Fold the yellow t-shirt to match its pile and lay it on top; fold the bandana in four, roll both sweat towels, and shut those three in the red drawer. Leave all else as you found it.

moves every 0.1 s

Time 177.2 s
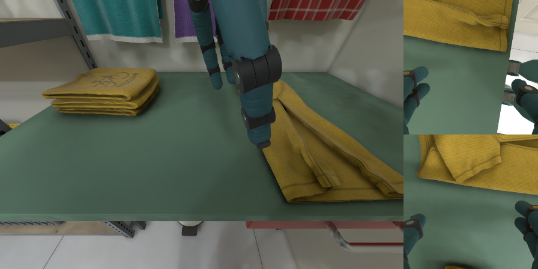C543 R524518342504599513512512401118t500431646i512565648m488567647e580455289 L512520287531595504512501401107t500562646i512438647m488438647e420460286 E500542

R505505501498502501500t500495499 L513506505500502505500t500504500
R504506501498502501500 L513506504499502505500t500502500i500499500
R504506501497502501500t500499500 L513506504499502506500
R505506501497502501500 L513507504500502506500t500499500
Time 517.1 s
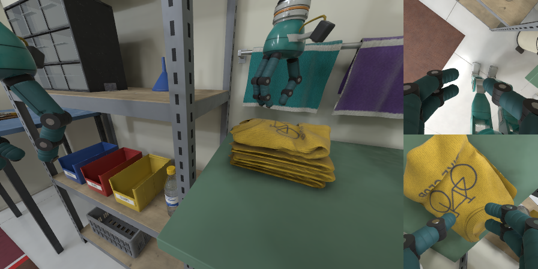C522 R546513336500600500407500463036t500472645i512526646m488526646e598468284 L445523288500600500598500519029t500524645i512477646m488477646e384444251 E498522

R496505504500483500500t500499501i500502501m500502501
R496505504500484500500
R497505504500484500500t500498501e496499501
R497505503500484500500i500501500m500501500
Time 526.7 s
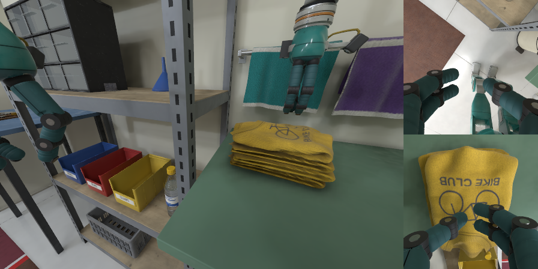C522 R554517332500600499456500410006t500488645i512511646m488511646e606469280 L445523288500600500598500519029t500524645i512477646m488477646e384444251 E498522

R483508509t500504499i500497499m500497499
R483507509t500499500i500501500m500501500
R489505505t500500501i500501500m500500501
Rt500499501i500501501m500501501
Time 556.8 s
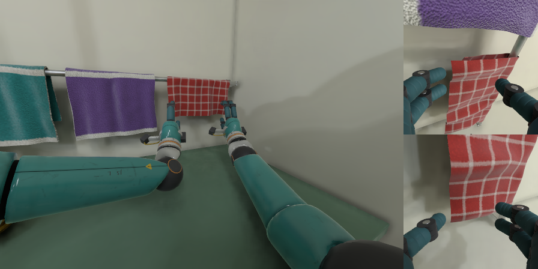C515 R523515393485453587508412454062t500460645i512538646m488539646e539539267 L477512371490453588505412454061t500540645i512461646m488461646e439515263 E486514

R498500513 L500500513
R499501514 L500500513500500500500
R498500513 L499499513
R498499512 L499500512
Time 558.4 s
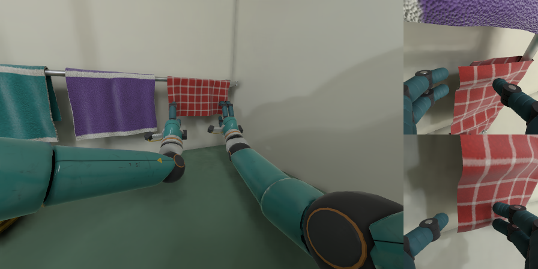C515 R523515400485453587508412454054t500464645i512534646m488535647e540533275 L476512377489453588506412453053t500536645i512465646m488465646e449512265 E486514

Rt500505500i500496500m500495500 Lt500495500i500505500m500505500
Rt500505500i500496500m500495500 L500499500t500495500i500505500m500505500
Rt500504500i500496500m500495500 Lt500495500i500505500m500505500
Rt500505500i500496500m500495500 Lt500495500i500505500m500505500
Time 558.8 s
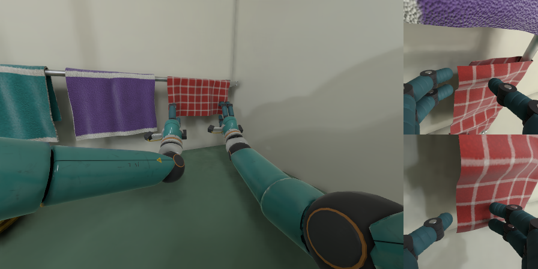C515 R523515400485453587508412454044t500469645i512530646m488529647e540533275 L476512377489453588506412453042t500530646i512471647m488471647e448512265 E486514

Rt500504500i500496500m500495500 Lt500495500i500505500m500505500
Rt500504500i500496500m500495500 Lt500495500i500505500m500505500
Rt500504500i500496500m500495500 Lt500495500i500505500m500505500
Rt500504500i500496500m500495500 Lt500495500i500505500m500505500
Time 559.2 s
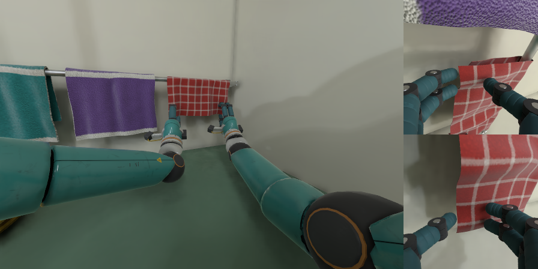C515 R523515400485453587508412454033t500474645i512526646m488523647e540533275 L476512377489453588506412453030t500524645i512476647m488477647e448512265 E486514

Rt500504500i500496500m500495500 Lt500495500i500505500m500505500
Rt500504500i500496500m500495500 Lt500495500i500505500m500505500
Rt500504500i500496500m500495500 Lt500495500i500505500m500505500
Rt500504500i500496500m500495500 Lt500495500i500505500m500505500
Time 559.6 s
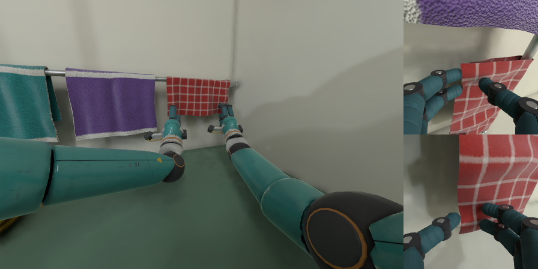C515 R522515400485453587508412454023t500479645i512521646m488518647e540533275 L476512377489453588506412453018t500518645i512482647m488482647e448512265 E486514

Rt500504500i500496500m500495500 Lt500495500i500505500m500505500
Rt500504500i500496500m500495500 Lt500495500i500505500m500505500
Rt500504500i500496500m500495500 Lt500495500i500505500m500505500
Rt500504500i500496500m500495500 Lt500495500i500505500m500505500
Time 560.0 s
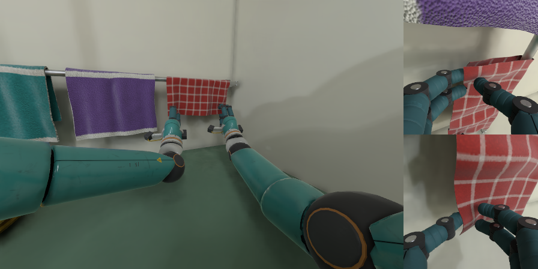C515 R522515400485453587508412454013t500484645i512516646m488512647e540533275 L476512377489453588506412453006t500512645i512488647m488488647e448512265 E486514

Rt500504500i500496500m500495500 Lt500495500i500505500m500505500
Rt500504500i500496500m500495500 Lt500495500i500505500m500505500
Rt500504501i500496501m500495500 Lt500495500i500505500m500505500
Rt500504501i500496501m500495500 Lt500495500i500505500m500505500
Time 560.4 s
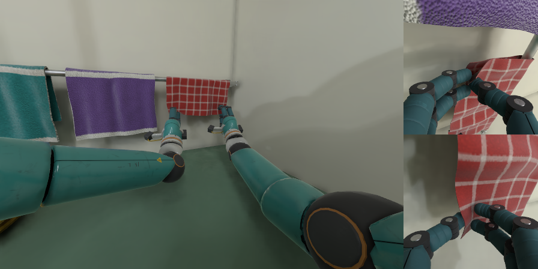C515 R523515400485453587508412454003t500489646i512512647m488506647e540533275 L476512377489453588506412453000t500506646i512493647m488494647e448512265 E486514

Rt500505500i500495500m500495500 Lt500495500i500506500m500505500
Rt500506500i500494500m500495500 Li500506500m500506500
Rt500506500i500494500 Lt500490495i500509496m500508497
Rt500507499i500494500m500496499 Lt500481490i500516492m500514493
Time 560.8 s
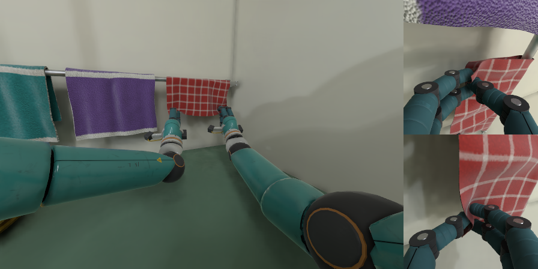C515 R523515400485453587508412454000t500493647i512506647m488505648e540533275 L476512377489453588506412453000t500504646i512496648m488498647e448512265 E486514

Ri500494500 Lt500475485i500521489m500518490
Rt500508496i500495497m500492496
Rt500517491i500488494m500485493
Rt500524486i500482490m500479489 Li500518490
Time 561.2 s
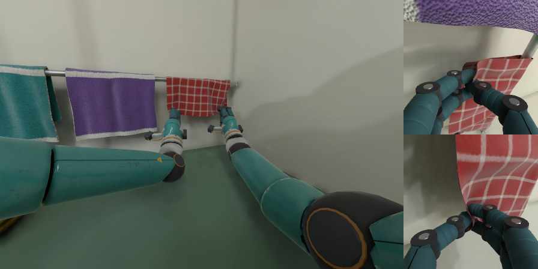C515 R523515400485453587508412454000t500495646i512504647m488503648e540533275 L476512377489453588506412453000t500501645i512498647m488500646e448512265 E486514

Rt500525485i500481490m500479489
hold
R500499499
Ri500483491
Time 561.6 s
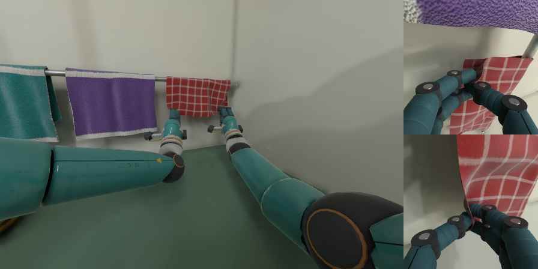C515 R522515400485453587508412454000t500495646i512503647m488503647e540533275 L476512377490453588506412453000t500500645i512499647m488500646e448512265 E486514

L500499499
R500499500
R500499499
L500499500
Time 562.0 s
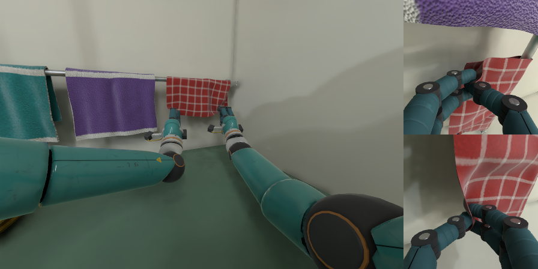C515 R523514399485453587508412454000t500495646i512503647m488503647e540533275 L476512377489453588506412453000t500500645i512498647m488500646e448512265 E486514

L500499499
R500499500
hold
R500499499 L500499500
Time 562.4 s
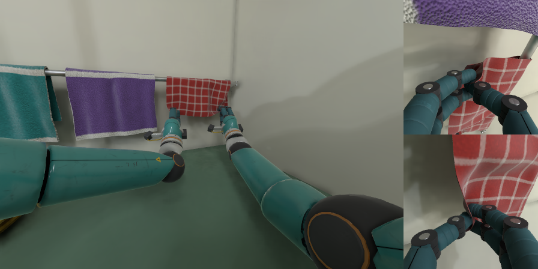C515 R523514399485453587508412454000t500495646i512503647m488503647e540533275 L476511377489453588506412453000t500500645i512498647m488500646e447512265 E486514

L500498499
hold
hold
R500499499
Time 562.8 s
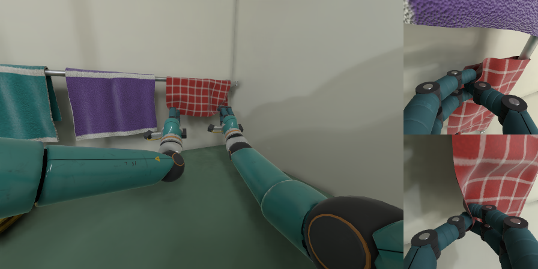C515 R523514399485453587508412454000t500495646i512503647m488503647e540534274 L476511376489453588506412453000t500500645i512498647m488500646e446512265 E486514

L501499499
hold
R501500500
L500500500
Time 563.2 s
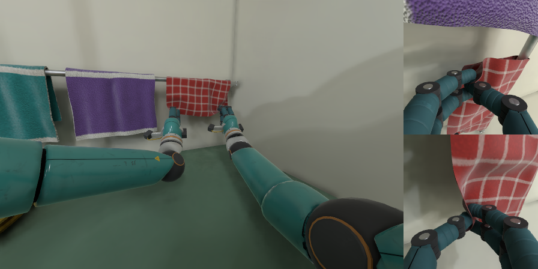C515 R523514399485453587508412454000t500495646i512503647m488503647e540534274 L476511376489453588506412453000t500500645i512498647m488500646e446512265 E486514

hold
hold
hold
hold
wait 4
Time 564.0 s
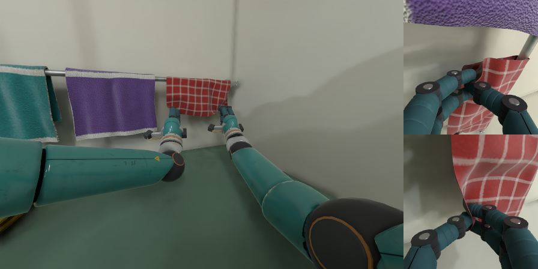C515 R523514399485453587508412454000t500495646i512503647m488503647e540534274 L476511376489453588506412453000t500500645i512498647m488500646e446512265 E486514

hold
hold
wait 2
Lt500485491i500512493m500510494
L500501499t500506499i500493499m500491500
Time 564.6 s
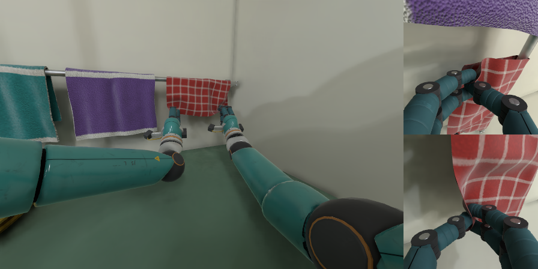C515 R523514399485453587508412454000t500495646i512503647m488503647e540534274 L476511376489453588506412453000t500500644i512498646m488499646e446512265 E486514

L500502499t500529501i500473501m500470501
L500503499t500535502i500469501m500466501
Lt500531502i500473501m500474501
L500502499t500518499i500482499m500484499
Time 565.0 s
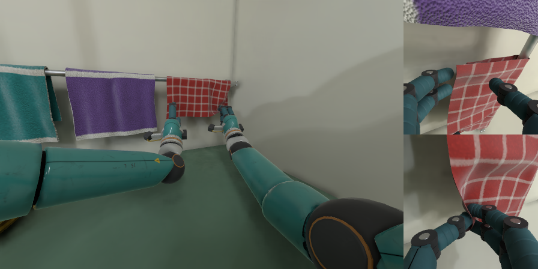C515 R523514399485453587508412454000t500495646i512503647m488503647e540534274 L476511376489453588506412453050t500535646i512468647m488467647e446513265 E486514

L500502499
L500502500
L500502500t500501500i500498500m500498500
L500502499
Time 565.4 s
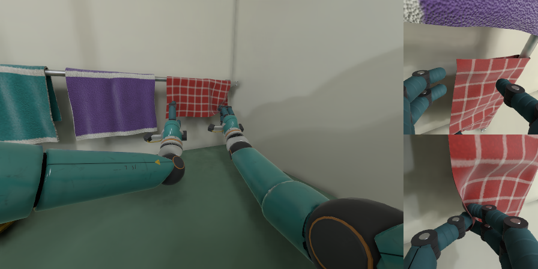C515 R523514399485453587508412454000t500495646i512503647m488503647e540534274 L476512375489453588506412453062t500540645i512461646m488461646e446513265 E486514

L500502499
L499502499
L500502500
L500502500
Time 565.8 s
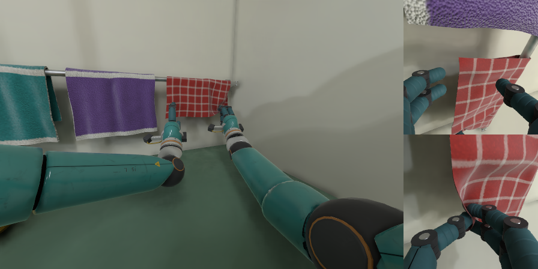C515 R523514399485453587508412454000t500495646i512503647m488503647e540534274 L476513375489453588506412453062t500540645i512461647m488461647e447514264 E486514

L500502499
L499502499
hold
L500501500
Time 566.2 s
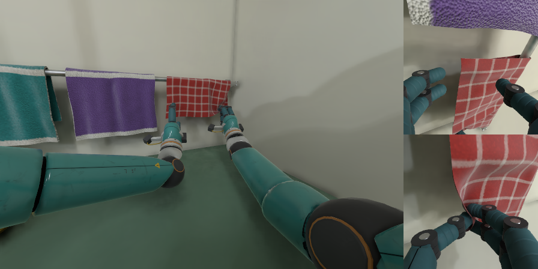C515 R523514399485453587508412454000t500495646i512503647m488503647e540534274 L476514375489453588506412453062t500540645i512461647m488461647e447514264 E486514

hold
hold
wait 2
L497499503500499500500
L493499506500497500500
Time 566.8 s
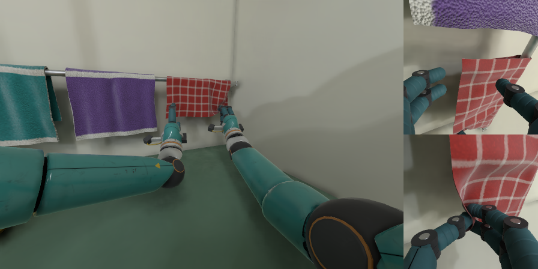C515 R523514399485453587508412454000t500495646i512503647m488503647e540534274 L476514375489453588506412453062t500540645i512461647m488461647e447514264 E486514

L493498507500496500500
L495496506500497500500
L497492503500498500500
L498490501
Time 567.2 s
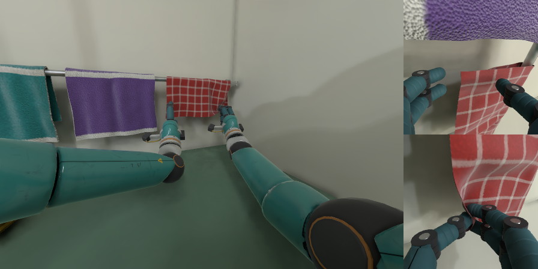C515 R523514399485453587508412454000t500495646i512503647m488503647e540534274 L473512378485453587508412454062t500540645i512461647m488461647e450512265 E486514

L499489501
L500488501
R500500500 L501489500
L500490500
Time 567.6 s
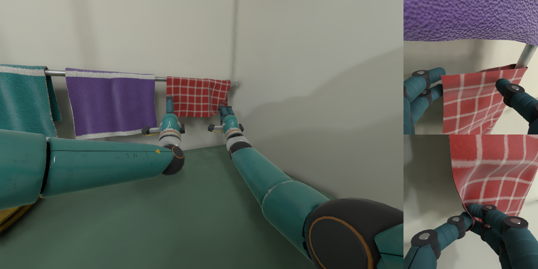C515 R523514399485453587508412454000t500495646i512503647m488503647e540534274 L473507378484453587508412454062t500540645i512461647m488461647e447511266 E486514

L500493500
hold
hold
hold
L500501499t500495500i500505500m500505500
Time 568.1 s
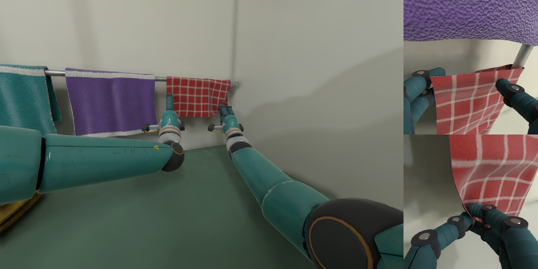C515 R523514399485453587508412454000t500495646i512503647m488503647e540534274 L473505378485453587508412454062t500540645i512461647m488461647e445510266 E486514

L500502499
L500503499t500495500i500505500m500505500
L501503498t500495500i500505500m500505500
L501503498t500495500i500505500m500505500
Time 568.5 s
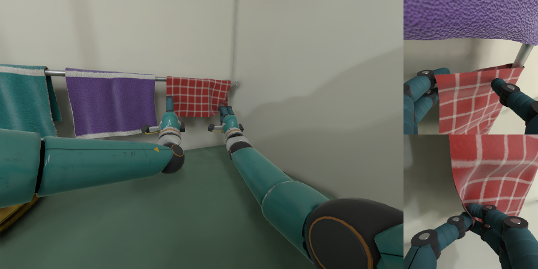C515 R523514399485453587508412454000t500495646i512503647m488503647e540534274 L473507377485453587508412454049t500534645i512467647m488467647e445511266 E486514

Lt500495500i500505500m500505500
L501502499t500495500i500505500m500505500
L501503498t500495500i500505500m500505500
Lt500495500i500505500m500505500e499498501
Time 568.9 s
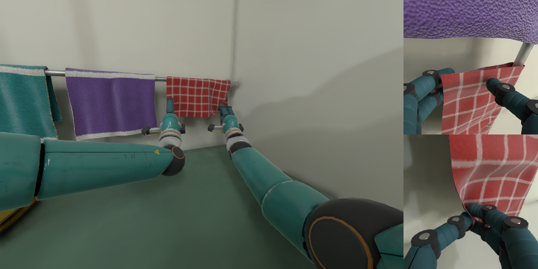C515 R523514399485453587508412454000t500495646i512503647m488503647e540534274 L474508377485453587508412454037t500528645i512473647m488473647e446512265 E486514

L500502499t500495500i500505500m500505500
L501502499t500495500i500505500m500505500
L501503498t500495500i500505500m500505500
L501502498t500496500i500505500m500505500
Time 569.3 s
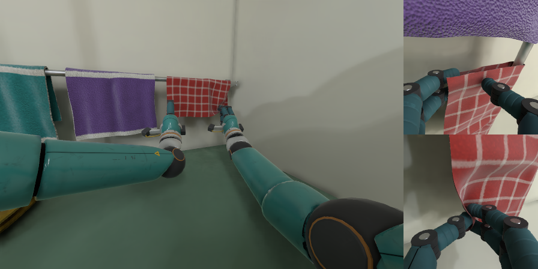C515 R523514399485453587508412454000t500495646i512503647m488503647e540534274 L474508376485453587508412454025t500521645i512479647m488479647e445511266 E486514

L500502498t500496500i500505500m500505500
L500502499t500496500i500505500m500505500
L500502499t500496500i500505500m500505500
L501502498t500496500i500505500m500505500
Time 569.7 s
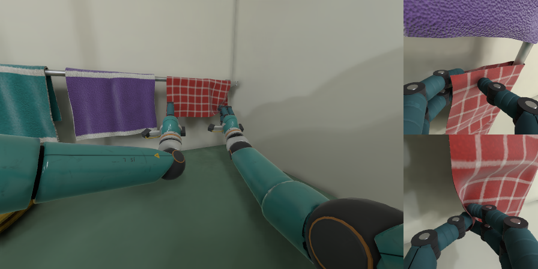C515 R523514399485453587508412454000t500495646i512503647m488503647e540534274 L474509375485453587508412454015t500517645i512485647m488485647e445512265 E486514

L501502498t500496500i500505500m500505500
L500502499t500496500i500505500m500505500
L501502499t500496500i500505500m500505500
L501503499t500496500i500505500m500505500
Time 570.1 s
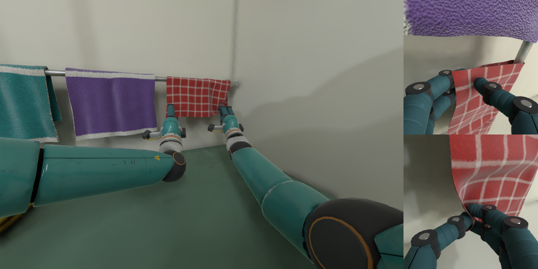C515 R523514399485453587508412454000t500495646i512503647m488503647e540534274 L474510375485453587508412454004t500512645i512490647m488491647e445512265 E486514

L501502499t500496500i500506500m500505500
L500501499t500496500i500506500m500506500
Lt500496501i500506500m500506500
Lt500495500i500506499m500506499
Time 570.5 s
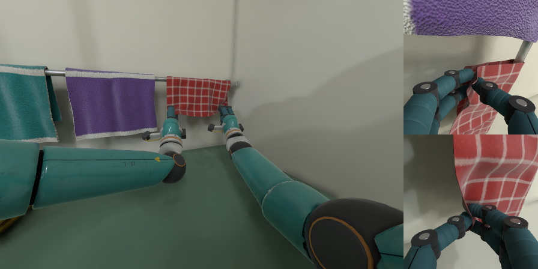C515 R523514399485453587508412454000t500495646i512503647m488503647e540534274 L474511374485453587508412454000t500509646i512495648m488495648e445513265 E486514

Lt500494499i500505499m500505499
Lt500496498i500504498m500504498
Lt500487494i500511495m500511495
Lt500479489i500517491m500517491
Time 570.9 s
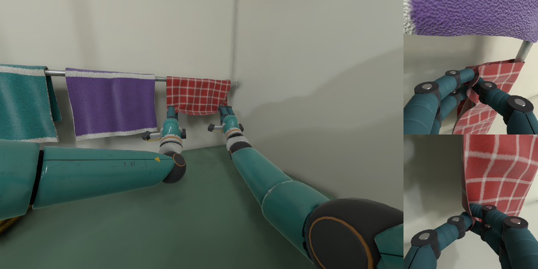C515 R523514399485453587508412454000t500495646i512503647m488503647e540534274 L474511374485453587508412454000t500508646i512496648m488497647e445513265 E486514

Lt500475485i500521489m500520489
Lt500476486i500520489
hold
hold
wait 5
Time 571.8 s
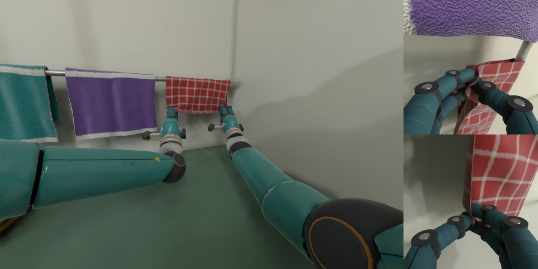C515 R523514399485453587508412454000t500495646i512503647m488503647e540534274 L474511374485453587508412454000t500507646i512496648m488498647e445513265 E486514

R503495492497499499500 L503498494497500499500
R506491483494498499500 L506495487494500499500
R506487479494498499500 L507491484494500499500
R506485480495498499500 L507489485494500499500
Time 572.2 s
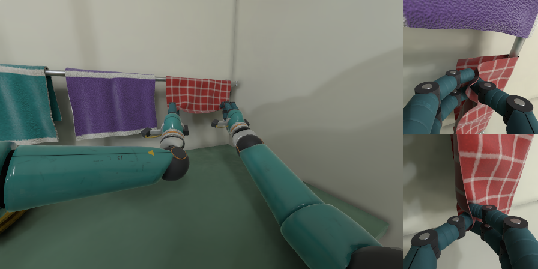C514 R525509392482460590507408461000t500496646i512504647m488503647e544541268 L477509369484461590507408461000t500507646i512496648m488498647e438513264 E486514

R506485483494497499500 L506488486494500499500
R505486484493497499500 L505488487494500499500
R504486486492499499500 L505488488492500499500
R503487488489500498500t500523486e542500506 L504488490489500498500
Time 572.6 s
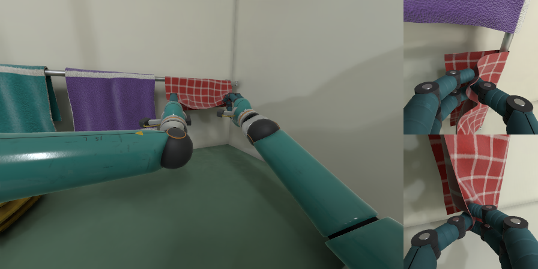C515 R527503386479472594506404472000t500496646i512504647m488502647e559546265 L480504364483472595505404473000t500507646i512496648m488498647e432512263 E486514

R502487489488499497500 L503488490488500498500
R503489489488499497500 L504487491488500498500
R503487490487500497500 L504485491488500498500e493486504
R503485490487500497500 L503483490488500498500
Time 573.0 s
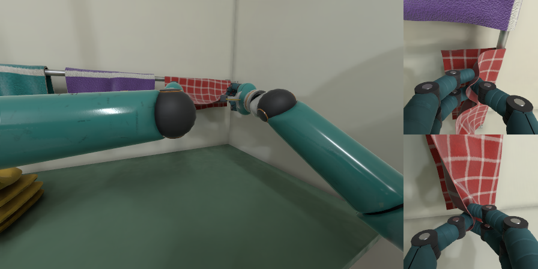C515 R529498381478491597502400491000t500496646i512504647m488503647e575543271 L481498359482491598502400491000t500507646i512496648m488498647e428508264 E486514

R503484490488499497500 L503482490488500498500
R504484490488499497500 L504483490488500497500
R504482490487500498500 L504481490488500497500
R503483491488500498500 L503482490488500498500
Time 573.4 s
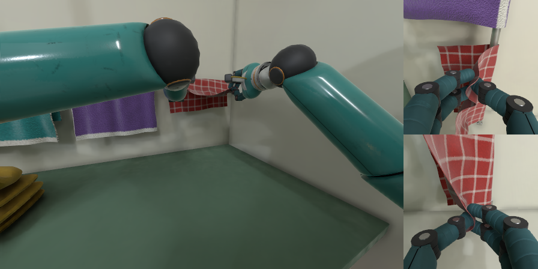C515 R530491377478510597498400509000t500496645i512504647m488502647e581535278 L483491355483509598498400509000t500507646i512497647m488498646e427502266 E486514

R502489494493500498500 L502489494492500499500
hold
hold
L500499500
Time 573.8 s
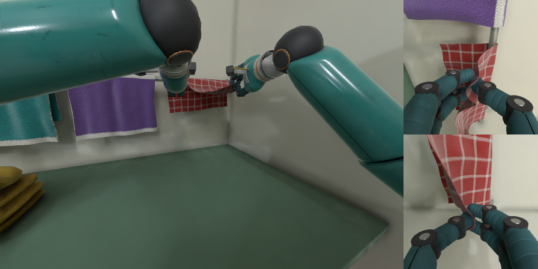C515 R531489376478514597497401513000t500497645i512504647m488502648e581532281 L483489354483514597498401514000t500507646i512497647m488498646e427499267 E486514

hold
hold
hold
B499501500
B491502500
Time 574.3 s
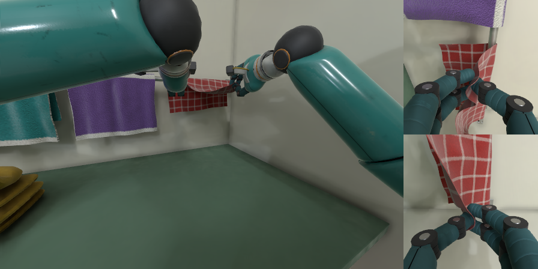C515 R531489376478514597497401513000t500497645i512504647m488502648e581532281 L483489354483514597497401514000t500507646i512497647m488498646e427499267 E486514

B477505500
R500498496500500500500 B463508501
B452510501
R500497496 B446511500
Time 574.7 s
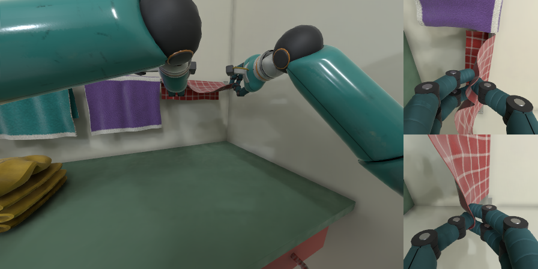C514 R531489376478514597497401514000t500497645i512504647m488502648e581532284 L483489354483514597497401514000t500507646i512497647m488498646e427499270 E486514

B447511500
B455509501
B467507501
B482504500
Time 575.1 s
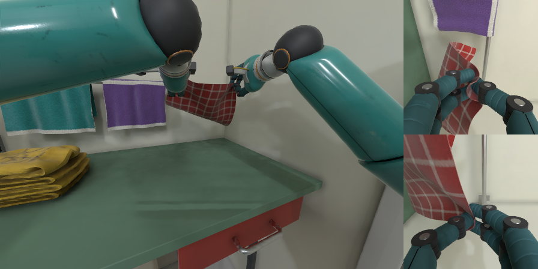C514 R531489376478514597497401513000t500497645i512504647m488502648e581532283 L483489354483514598497401513000t500507646i512497647m488498646e427500269 E486514

hold
hold
hold
hold
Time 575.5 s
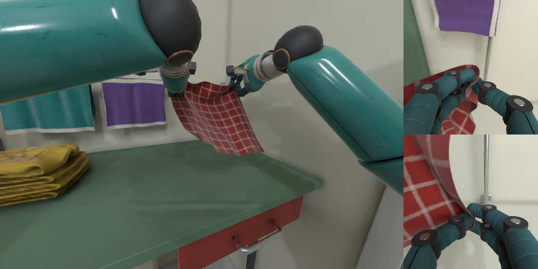C515 R531490376478514597497401514000t500497645i512504647m488502648e581532280 L483489354483514597497401514000t500507646i512497647m488498646e427499266 E486514

hold
hold
hold
hold
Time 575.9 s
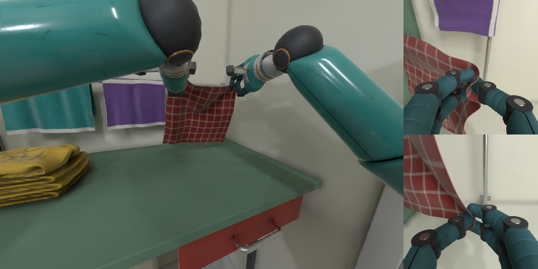C515 R531489376478514597497401514000t500497645i512504647m488502648e581532281 L483489354483514597497401514000t500507646i512497647m488498646e427499267 E486514

hold
hold
hold
hold
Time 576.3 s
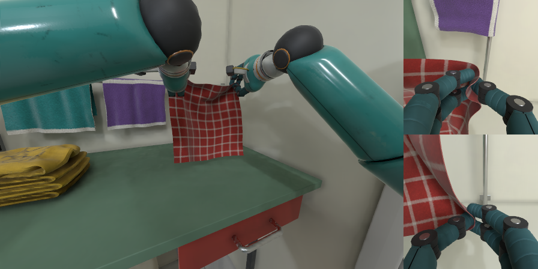C515 R531489376478514597497401514000t500497645i512504647m488502648e581532281 L483489354483514597497401514000t500507646i512497647m488498646e427499267 E486514

hold
hold
hold
hold
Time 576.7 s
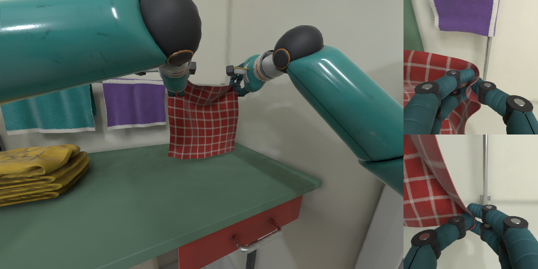C515 R531489376478514597497401514000t500497645i512504647m488502648e581532281 L483489354483514597497401514000t500507646i512497647m488498646e427499267 E486514

hold
hold
hold
hold
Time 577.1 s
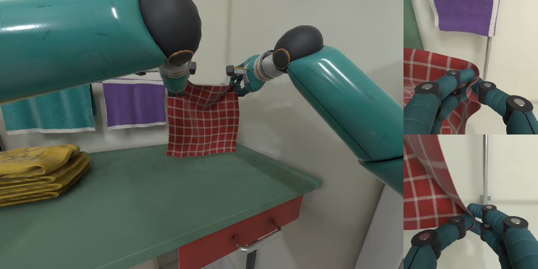C515 R531489376478514597497401514000t500497645i512504647m488502648e581532281 L483489354483514597497401514000t500507646i512497647m488498646e427499267 E486514

hold
hold
hold
hold
